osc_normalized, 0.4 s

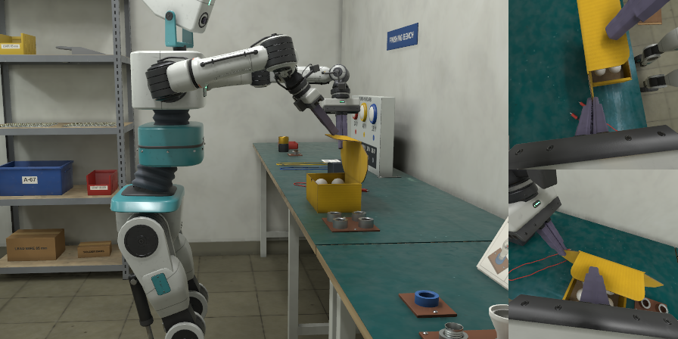R 563 52 244, 64 14 -76, 22 -98 0, 0. L 619 175 181, 0 -26 -97, -100 -1 0, 2. Base. Camera 215 -1751 393, 5 99 -15, 100 -5 0

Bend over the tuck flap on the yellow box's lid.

[0.017, -0.003, -0.113, 0.000, 0.000, 0.000, 1.00, 0.000, 0.000, 0.000, 0.000, 0.000, 0.000, 1.00, 0.000, 0.000, 0.000]
